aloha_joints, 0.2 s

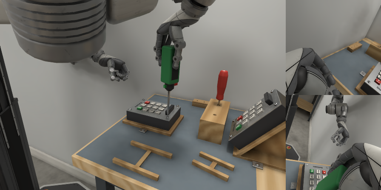R joints 39 52 -29 113 101 -91 -56, 524 -212 1118, 0 0 -100, -39 92 0, 36, tips 14 23 134, 25 74 135, 7 75 135, -11 75 131. L joints -10 34 -53 130 -22 -54 108, 399 76 980, 22 -69 -69, -92 -38 9, 3, tips 17 -36 122, 18 -65 124, 7 -47 81, -11 -44 71. Torso joints 919. Base. Camera 365 -743 1230, 15 92 -36, 99 -15 1
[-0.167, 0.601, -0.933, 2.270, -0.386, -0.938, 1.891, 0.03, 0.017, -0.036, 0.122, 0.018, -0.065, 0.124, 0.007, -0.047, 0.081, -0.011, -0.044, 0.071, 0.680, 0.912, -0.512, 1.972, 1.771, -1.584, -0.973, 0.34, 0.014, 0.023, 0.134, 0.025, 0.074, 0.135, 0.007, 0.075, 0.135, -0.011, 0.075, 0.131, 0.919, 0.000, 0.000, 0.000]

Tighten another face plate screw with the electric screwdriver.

[-0.167, 0.601, -0.933, 2.269, -0.386, -0.937, 1.891, 0.03, 0.017, -0.036, 0.122, 0.019, -0.065, 0.123, 0.007, -0.047, 0.081, -0.010, -0.044, 0.072, 0.681, 0.913, -0.513, 1.976, 1.768, -1.583, -0.970, 0.20, 0.015, 0.066, 0.117, 0.022, 0.051, 0.127, 0.005, 0.062, 0.131, -0.011, 0.069, 0.130, 0.919, 0.000, 0.000, 0.000]
